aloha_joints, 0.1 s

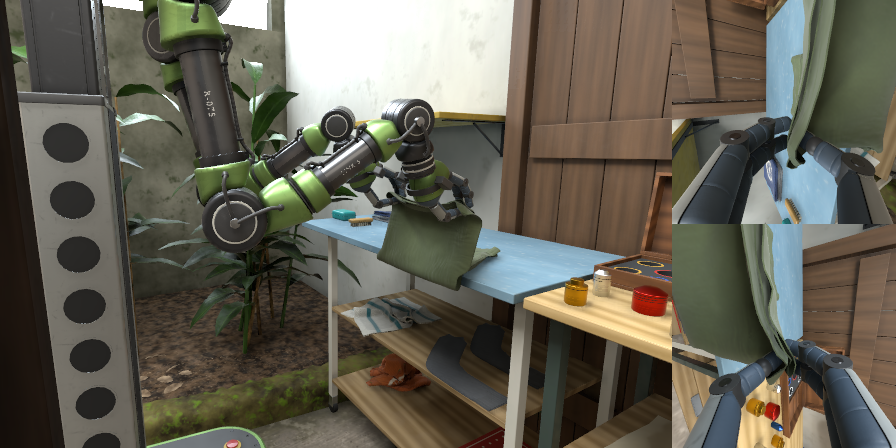R joints 10 1 124 9 -104 -19, 586 -249 960, 87 19 -46, 45 10 89, 0, tips 0 -9 146, 12 6 147, -12 8 148. L joints -40 11 113 -14 -106 33, 564 -43 967, 88 0 -47, -47 0 -88, 0, tips 0 17 143, 12 0 145, -12 1 146. Torso joints 595. Base. Camera 11 -909 1073, 40 90 -18, 92 -40 0
[-0.690, 0.185, 1.976, -0.252, -1.846, 0.580, 0.00, 0.000, 0.017, 0.143, 0.012, 0.000, 0.145, -0.012, 0.001, 0.146, 0.178, 0.020, 2.159, 0.149, -1.811, -0.326, 0.00, 0.000, -0.009, 0.146, 0.012, 0.006, 0.147, -0.012, 0.008, 0.148, 0.595, 0.000, 0.000, 0.000]

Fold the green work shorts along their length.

[-0.747, 0.121, 2.029, -0.309, -1.794, 0.621, 0.00, 0.000, -0.003, 0.134, 0.012, 0.015, 0.137, -0.012, 0.019, 0.135, 0.209, -0.069, 2.222, 0.181, -1.732, -0.353, 0.00, 0.000, 0.019, 0.129, 0.012, -0.015, 0.136, -0.012, -0.016, 0.136, 0.595, 0.000, 0.000, 0.000]
